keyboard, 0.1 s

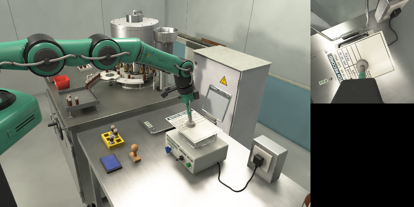R 156 589 877, 20 98 5, 22 0 -98, 0. Camera 758, 0 48 88, 100 0 0

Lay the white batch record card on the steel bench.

> d2 f1 w1
